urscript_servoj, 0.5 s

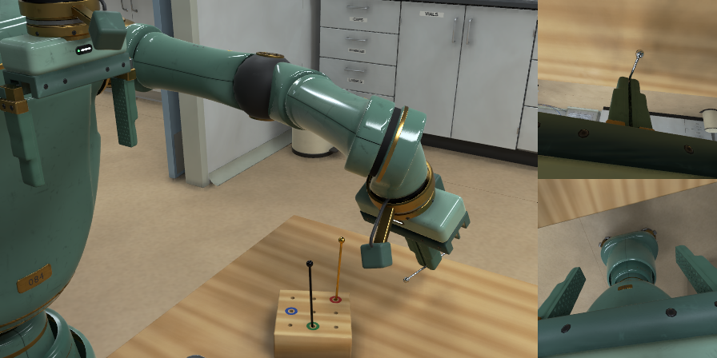R joints 136 25 -87 109 -97 118 -134, 407 -66 209, 0 0 -100, 0 -100 0, 110. L joints 101 5 -80 44 102 -137 -18, 690 190 45, 11 51 -85, -98 20 0, 1. Torso joints 204. Camera 876 -425 430, -51 75 -41, 83 55 -2
servoj([2.3689, 0.4424, -1.5221, 1.9030, -1.7009, 2.0511, -2.3309]) # right
rq_move(0) # right
servoj([1.7612, 0.0861, -1.3890, 0.7680, 1.7861, -2.3834, -0.3060]) # left
rq_move(253) # left
set_torso([0.204])

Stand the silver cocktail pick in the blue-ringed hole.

servoj([1.8056, 0.1659, -1.3798, 0.9464, 1.8832, -2.4335, -0.0820]) # left
rq_move(255) # left
